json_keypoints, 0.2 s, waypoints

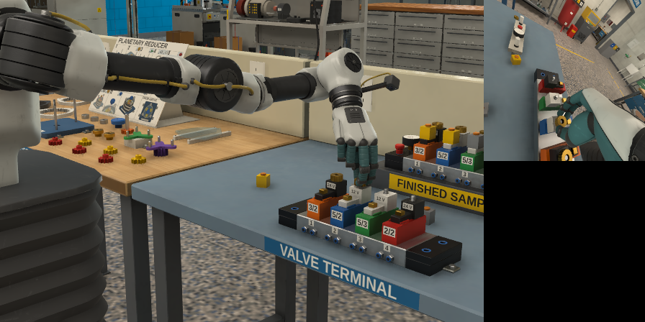R 600 -330 117, 0 0 -100, -56 -83 0, 15, tips 14 30 124, 24 59 125, 6 61 125, -10 43 56, -22 42 51. Base. Camera -461 -1141 513, 65 71 -26, 73 -68 -1
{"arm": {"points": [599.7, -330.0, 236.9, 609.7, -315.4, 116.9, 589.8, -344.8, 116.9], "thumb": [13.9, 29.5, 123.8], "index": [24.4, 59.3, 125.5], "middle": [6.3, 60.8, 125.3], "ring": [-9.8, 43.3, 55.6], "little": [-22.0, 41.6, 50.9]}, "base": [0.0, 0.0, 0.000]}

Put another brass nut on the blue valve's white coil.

{"arm": {"points": [600.3, -329.9, 236.9, 606.6, -320.8, 116.9, 594.0, -339.6, 116.9], "thumb": [14.4, 31.0, 123.3], "index": [24.0, 58.9, 125.0], "middle": [6.1, 60.3, 124.8], "ring": [-9.9, 43.5, 55.4], "little": [-21.2, 40.5, 52.3]}, "base": [-0.4, -0.7, 0.000]}
